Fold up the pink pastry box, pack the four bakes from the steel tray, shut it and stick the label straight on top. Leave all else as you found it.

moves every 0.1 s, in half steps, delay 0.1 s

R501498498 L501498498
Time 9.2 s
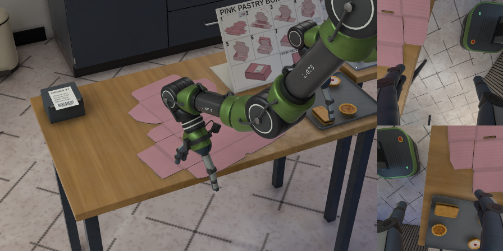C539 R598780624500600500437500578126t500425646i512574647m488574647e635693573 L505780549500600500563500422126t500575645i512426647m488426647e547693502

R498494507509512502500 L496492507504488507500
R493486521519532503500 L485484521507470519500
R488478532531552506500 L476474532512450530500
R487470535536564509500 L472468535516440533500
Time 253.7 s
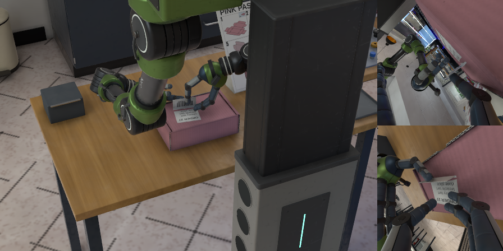C539 R504775623443582489582557502016t500485646i512522649m488515647e593745555 L490774631597504477513571569110t500527649i512399631m488400631e470734557

R529486484
hold
hold
hold
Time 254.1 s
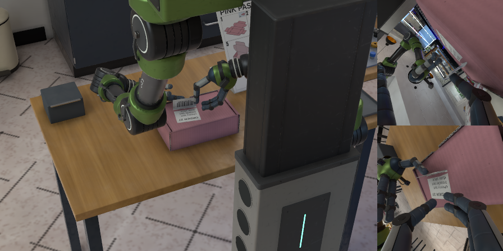C539 R509772620443582500582557502013t500485646i512515647m488515647e598744546 L490774630597504477513571569110t500527649i512400631m488400631e470734557

hold
hold
hold
R503500497
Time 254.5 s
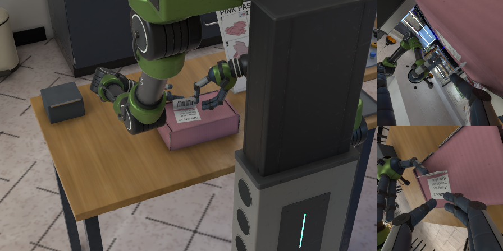C539 R509772620443582500582557502013t500485646i512515647m488515647e598744546 L490774631597504477513571569110t500527649i512400631m488400631e470734557

R503500497
hold
hold
R510502512498498501500 L503500497509498510500
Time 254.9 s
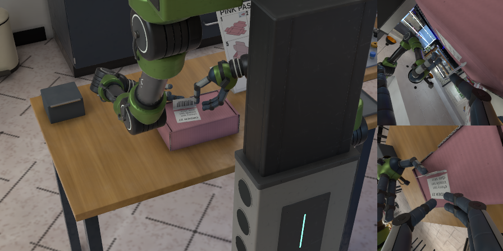C539 R510772620443582500582557502013t500485646i512515647m488515647e598744546 L490774631597504477513571569110t500527649i512400631m488400631e470734557

R520506528494494500500 L505500496517494522500
R529512544490492501500 L509500495522492533500
R531514550487490499500 L510500497523492537500
R526516547487492499500 L510502499525492537500
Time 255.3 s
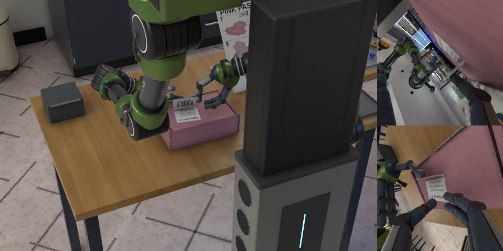C539 R512773624443582496582557503013t500485646i512515647m488515647e596744549 L491775630597515480504567574110t500527649i512400631m488400631e472737552

R520516540489492499500 L508504500524492535500
R511518532489494499500 L508504500524492535500
R503518526492494500500 L508506500524492535500
R498520521494496500500 L509508502525492537500
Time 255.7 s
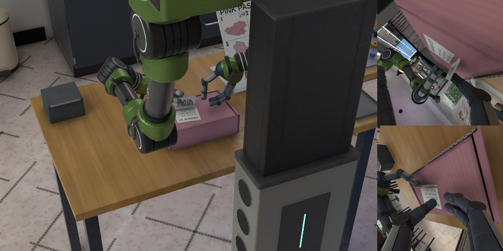C539 R516776631443581487582558502013t500485646i512515647m488515647e592745558 L492776631592538489487555583110t500527649i512400631m488400631e478741543

R497522518494496500500 L509510504525492537500
R496520516496496499500 L509510504523492537500
R497516511 L507510504522492533500
R498510507 L505506503515494523500
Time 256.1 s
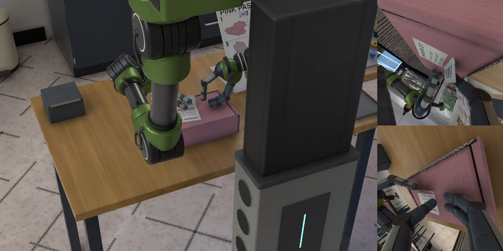C539 R515780635444581482582558502013t500485646i512515647m488515647e590745563 L493778632581558500473538588110t500527649i512400631m488400631e482743535

hold
hold
hold
Lt500489497i500505503m500505504
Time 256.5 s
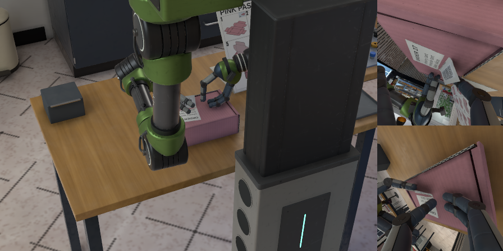C539 R515781636444581482582558503012t500485646i512513646m488515647e589745565 L494779633575566506467529590110t500527649i512400631m488400631e484744532

R499500498498500501500i500502501 Lt500486496i500512508m500517511
R499500498 Li500515510m500518512
Ri500503501 Lt500493498i500519511m500519511
Li500519510m500519509
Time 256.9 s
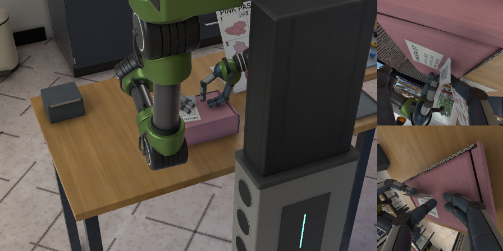C539 R515781636444581481582558502012t500485646i512513646m488515647e589745565 L494779633575566506467530590087t500515646i512409638m488412639e484744532

Li500520509m500520508
Ri500504501 Li500520507m500520507
Li500521506m500521505
Li500521504m500521504
